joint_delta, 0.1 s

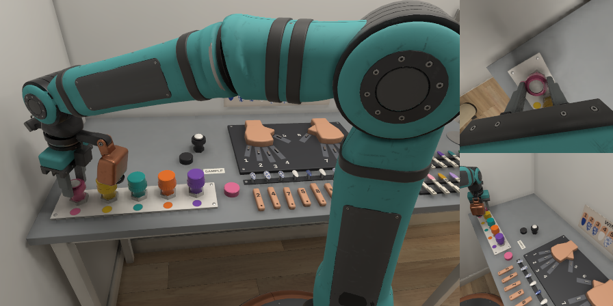R joints -73 3 107 2 62 166, 245 608 58, 1 12 -99, 100 -7 0, 42. Camera -226 234 527, 81 3 -59, 8 -100 5

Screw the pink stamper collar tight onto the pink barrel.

R499500501500500501515
